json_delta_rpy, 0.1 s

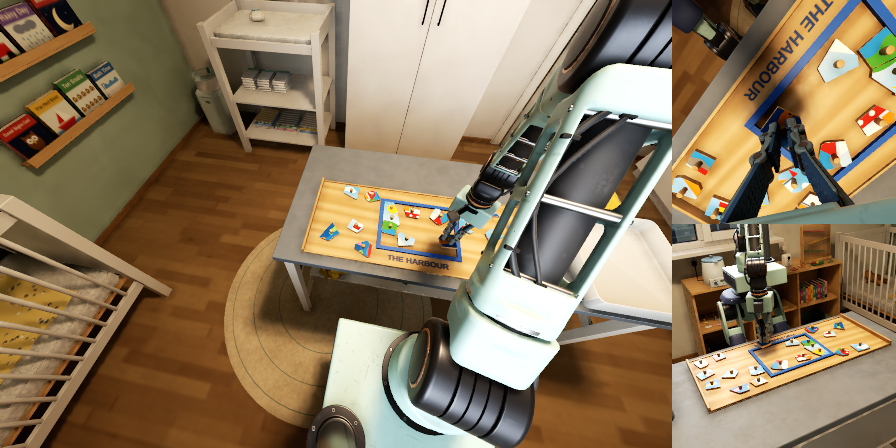R 438 -125 77, 0 0 -100, 54 84 0, 10. Base. Camera -11 149 727, 54 11 -83, 20 -98 0

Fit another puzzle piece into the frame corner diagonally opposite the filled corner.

{"arm": {"position": {"x": -1.3, "y": -4.9, "z": -6.9}, "rotation": {"roll": -0.1, "pitch": -0.1, "yaw": -1.5}, "grip": 0.00}}
